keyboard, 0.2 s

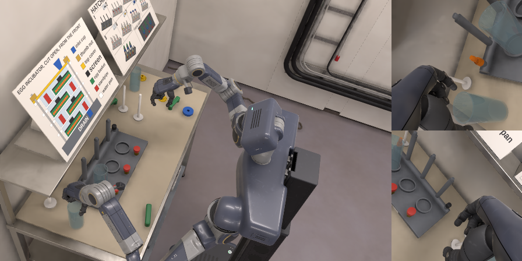R 63 1225 1198, 0 100 -1, -100 0 -6, 25, tips 15 19 124, 15 74 125, 7 44 74, -10 40 66, -22 39 59. L -208 1337 755, -22 97 -14, 59 2 -81, 45, tips 15 -5 125, 15 -87 125, 6 -43 74, -10 -40 66, -22 -39 59. Base. Camera 2344, 13 75 65, 99 -17 0

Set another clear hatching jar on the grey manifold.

R> x1 L> a2 f16 s1 x5 thumb 0 -2 0 index 0 2 0
